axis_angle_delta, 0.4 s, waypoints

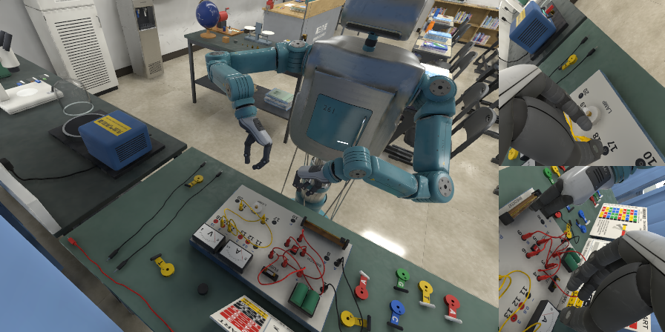R 493 -152 296, 34 -2 -94, 10 100 1, 18, tips 15 31 124, 24 63 126, 7 63 125. L 415 11 199, 0 0 -100, -2 100 0, 5, tips 16 -32 123, 16 -61 124, 6 -44 73. Base. Camera 986 91 793, -65 -33 -68, -52 85 8

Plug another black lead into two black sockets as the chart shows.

right position: -0.3 0.2 0.6; rotation: -0.53 -0.13 0.84 0.9; gripper: 1.8; thumb: 0.0 0.0 0.0; index: 0.0 0.0 0.0; middle: 0.0 0.0 0.0
left position: 0.0 0.0 0.0; gripper: 1.4; thumb: -0.1 0.5 0.1; index: -0.1 -0.6 0.2; middle: 0.0 0.0 0.2
base: 0.0 0.0 0.0
